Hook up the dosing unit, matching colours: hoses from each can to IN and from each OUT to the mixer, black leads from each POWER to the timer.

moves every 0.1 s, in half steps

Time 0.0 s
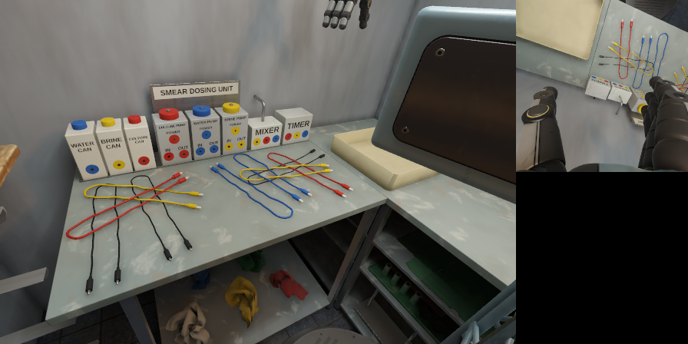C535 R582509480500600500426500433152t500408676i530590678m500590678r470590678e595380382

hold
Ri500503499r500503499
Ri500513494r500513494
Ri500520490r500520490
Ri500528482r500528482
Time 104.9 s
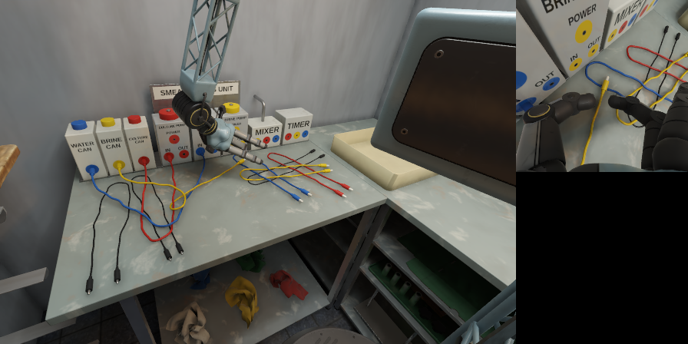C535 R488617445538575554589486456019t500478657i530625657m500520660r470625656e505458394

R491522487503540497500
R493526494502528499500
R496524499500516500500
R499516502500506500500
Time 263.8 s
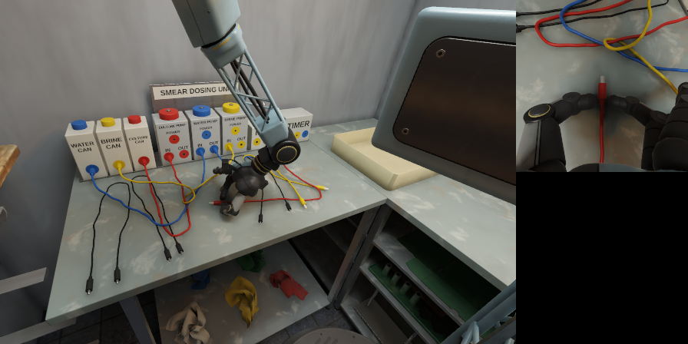C535 R485635393439579500486489598018t500478657i530625657m500520660r470625657e476481360

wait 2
R499502502
R499500502t500499502
Rt500499502
Rt500499502
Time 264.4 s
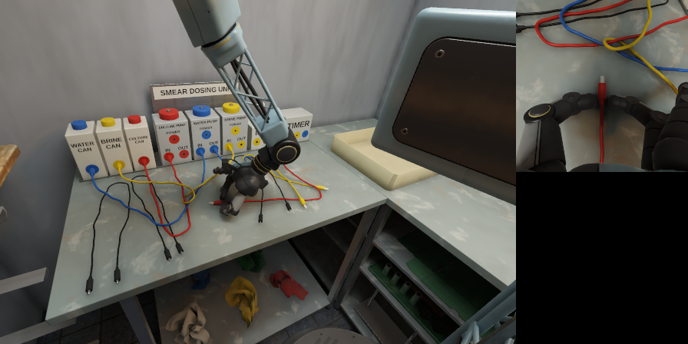C535 R485635393439580500486489598018t500478658i530625657m500520660r470625657e476481360

R498504499
R498506499
Rt500499502
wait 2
Rt500502501m500497500
Rt500504501m500495501
hold
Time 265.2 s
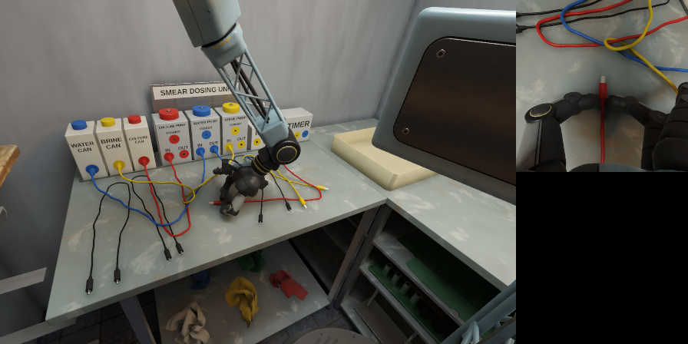C535 R485635393440580500486489598016t500480657i530625657m500519660r470625657e476481360

Rm500495500
Rt500503501m500494500
Rm500500499
Rt500498500m500499499
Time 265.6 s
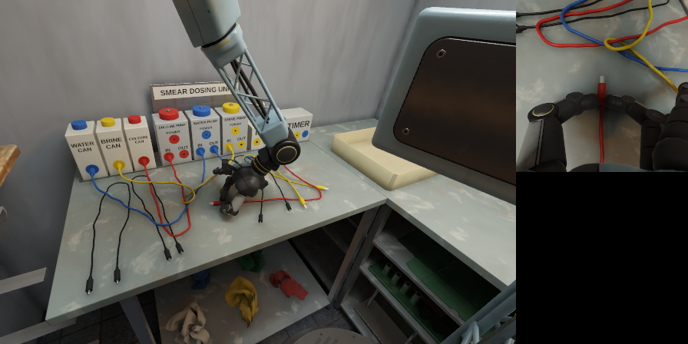C535 R485635393439580500486489598008t500483658i530625657m500514661r470625657e476481360

R499506504t500500499i500496504m500496497r500496504
Ri500493506r500493506
Ri500493506m500496499
Ri500493506m500497499r500493506
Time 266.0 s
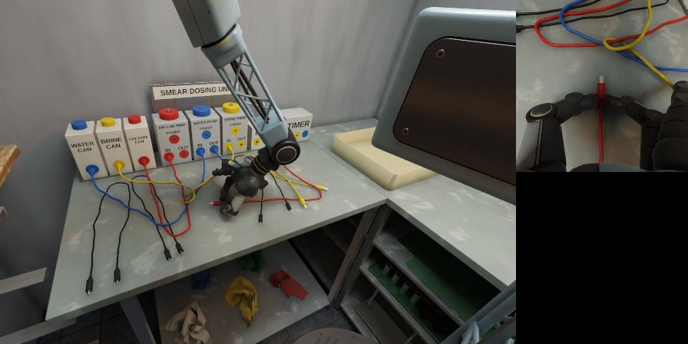C535 R485635393439580501486489598008t500482657i530619662m500513659r470622659e476481360

Ri500493505r500492506
Rt500502500
R500496500t500506498i500498501m500491496r500494505e497500495
R498478501498502501500t500511495i500496502m500483490r500492506e497486495
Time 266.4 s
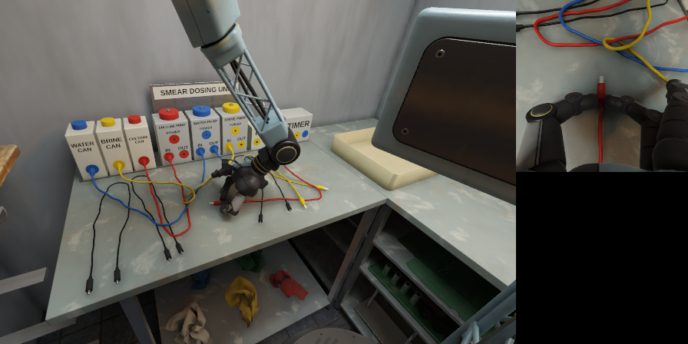C535 R485635393440580501486488598008t500482657i530612667m500513660r470620661e476481359

R489464503499506504500t500516491i500493504m500476484r500492506
R474458509498512508500t500514492i500492505m500478486r500492506
R456464521497522512500t500512494i500492505m500482490r500492505
R440472534497534516500t500508495i500492505m500487493r500492505e507466512
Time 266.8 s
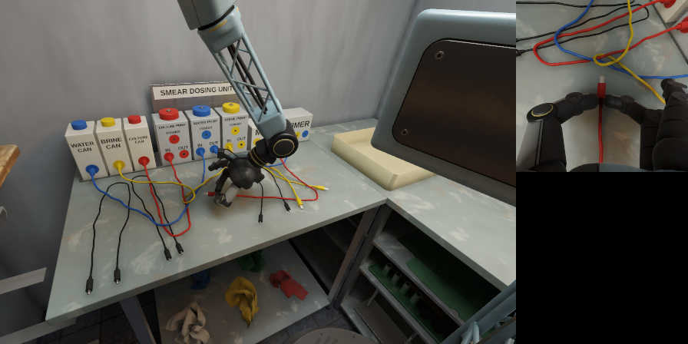C535 R480627396436576506496489599007t500482658i530605671m500513660r470610669e476473360

R431478542497544516500t500509495i500491504r500493504e503474503
R430484546499552512500t500510494m500484491r500493504
R435488552500556508500t500512493i500495502m500482489
R442486556499558504500t500514492m500478486r500495502e495468482
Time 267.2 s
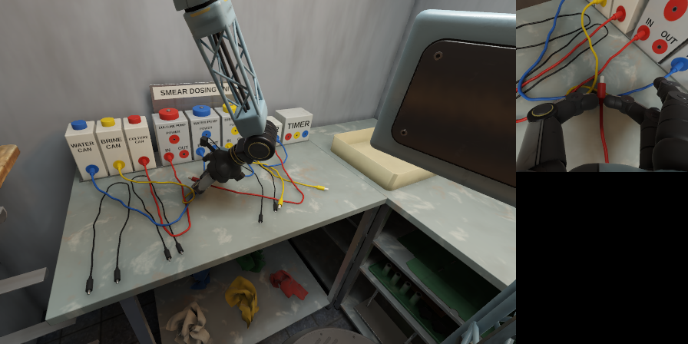C535 R465623407435570529533492594007t500483658i530596675m500513661r470601674e477466360

R451490561498560501500t500515491m500476484e489472472
R456496564496560499500t500517490m500474482r500498501e489476474
R459500569493558496500r500496501e490480476
R464504573490556493500
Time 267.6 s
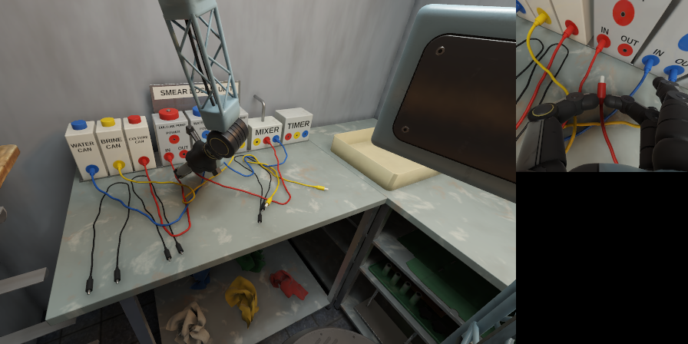C535 R455622421453572551570495571007t500483658i530595676m500513661r470597675e475461356

R468510566488552490500m500473482r500497501
R473514557486542490500
R480514540486530492500
R491510522491518495500
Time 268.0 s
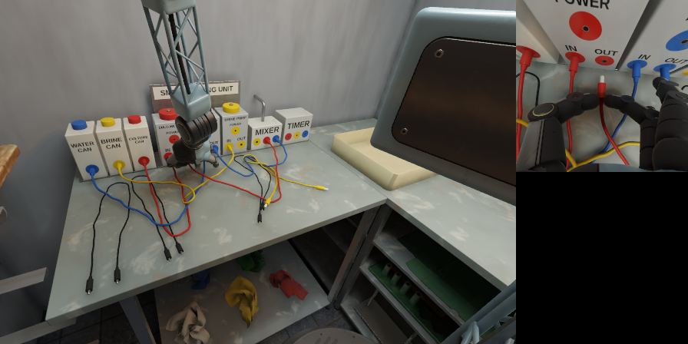C535 R450625434474580555588497547007t500483658i530595676m500513661r470595676e475461355

R498506508
R498502501499502498500t500513492i500498501m500477485r500498501
Rt500510494i500495502m500482489r500495502
R499498502500500500500t500507495i500496501m500486491r500497501
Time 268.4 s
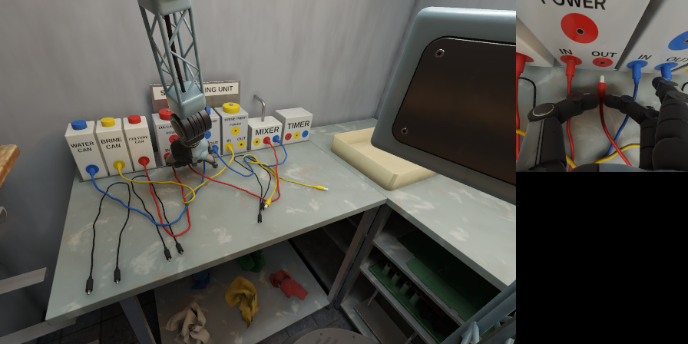C535 R449626435477581554590496544007t500483658i530593677m500513661r470593677e474462354

Ri500499500r500499500
Ri500502499r500502499
hold
R499500502t500511494i500503499m500481488r500503499
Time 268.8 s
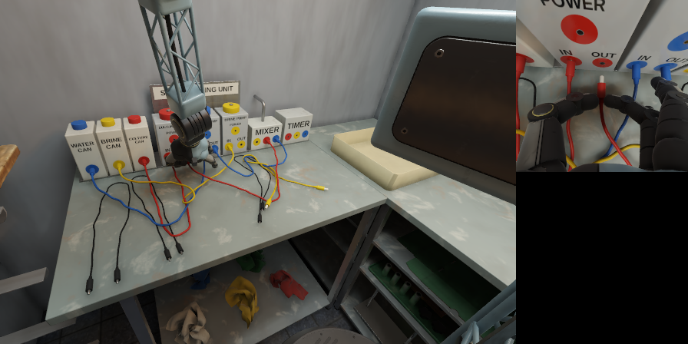C535 R449626435477581554590496544007t500483658i530592677m500513661r470592677e474462354

R498500506t500512493m500480487
R497500510
R497500510t500513493m500479487
hold
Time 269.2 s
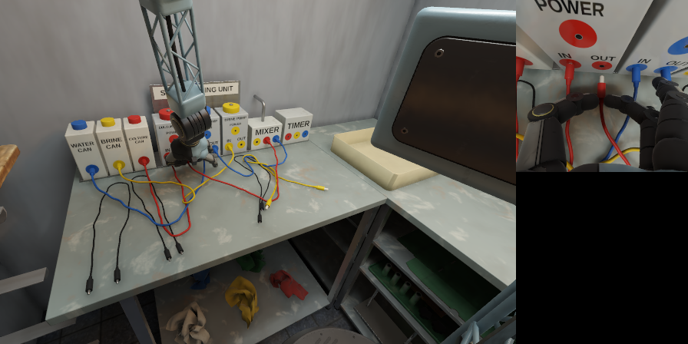C535 R449626436477581554590496544007t500483658i530594676m500513661r470594676e475463355

R499500502
hold
hold
Ri500508496m500479486r500508497
Ri500520489r500520489
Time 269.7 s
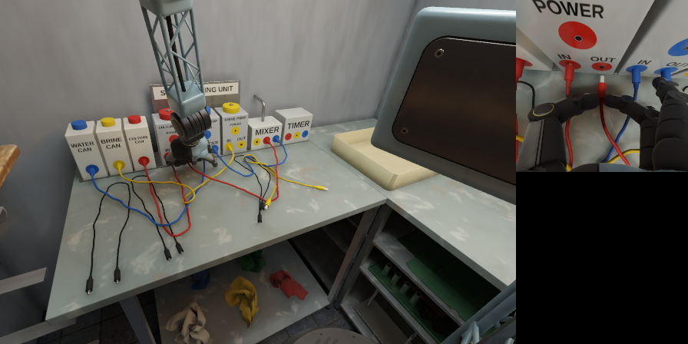C535 R449626437477581554590496544007t500483658i530595676m500513661r470596676e475463355

Ri500523486r500522486
Ri500521486r500522485
Ri500516488r500516487
hold
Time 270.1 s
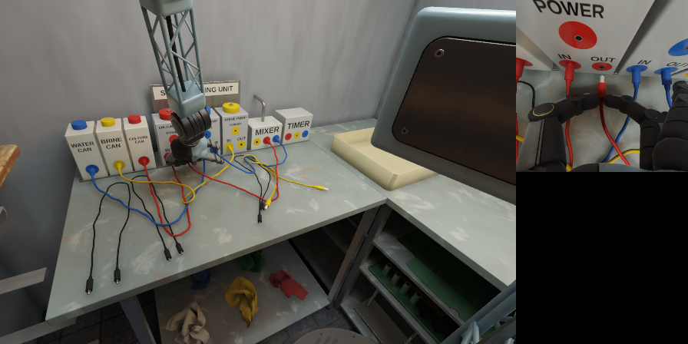C535 R449626436477581554590497544007t500483658i530621660m500513661r470621660e475463355

R500498500
hold
hold
hold
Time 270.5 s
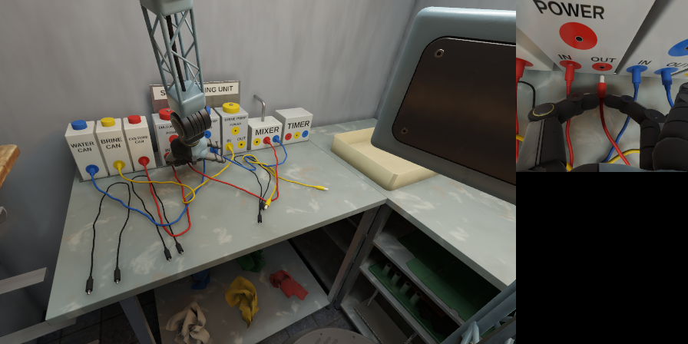C535 R449626437477581554590497544007t500483658i530626656m500513661r470625657e475463355

R496498505504500501500
R493496510508500502500
R492496512
R492498512
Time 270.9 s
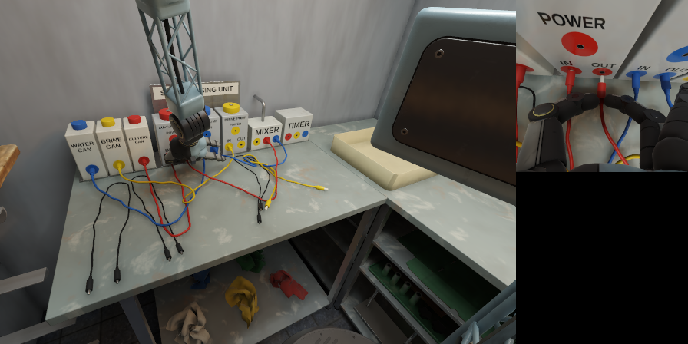C535 R447625439476579557590496543007t500483658i530626656m500513661r470627654e474464354

R494500513
R494500513
R492500514
R491500516
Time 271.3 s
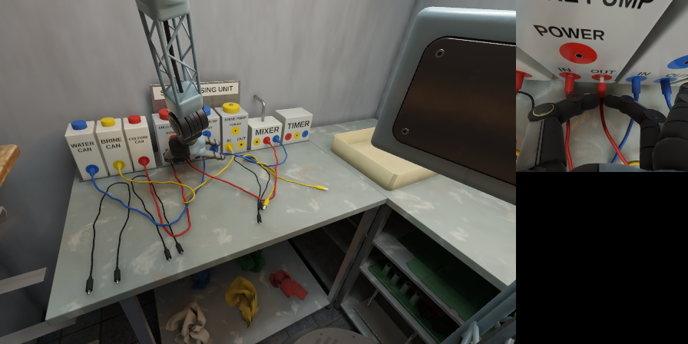C535 R446625441477579557590496542007t500483658i530626656m500513661r470629653e474465354

R494500515
R494498513
hold
hold
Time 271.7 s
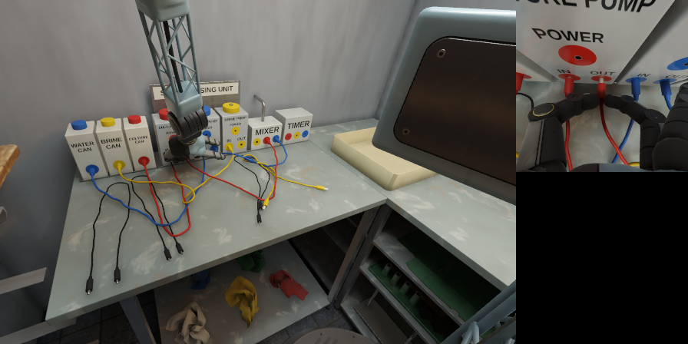C535 R446625441477579557591496542007t500483658i530626656m500513661r470629652e474466354

R495500511
hold
hold
R493498508
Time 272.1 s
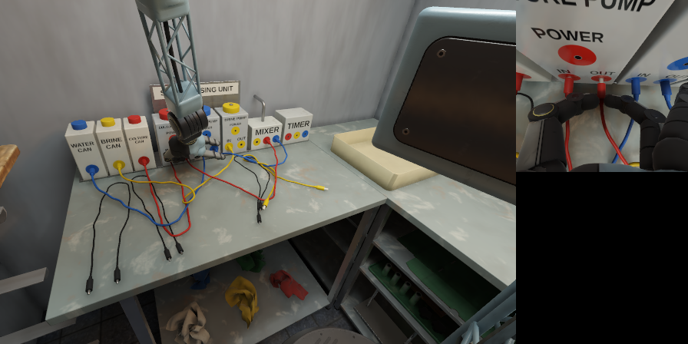C535 R446625441477579557591496542007t500483658i530626656m500513661r470629652e474466354

hold
hold
R493500510
R492500512
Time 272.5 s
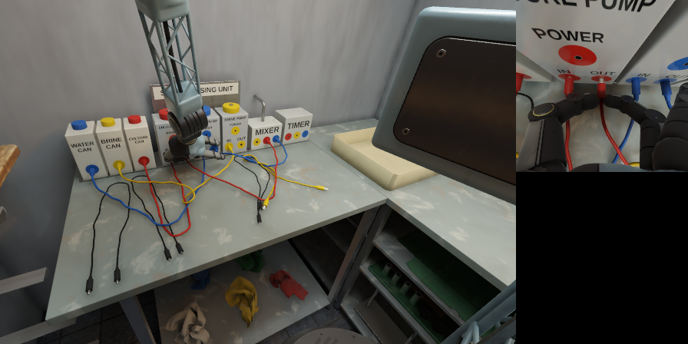C535 R446625441477579557591496542007t500483658i530626656m500513661r470629652e474466354

R490498512
R490498514
R492498514
hold
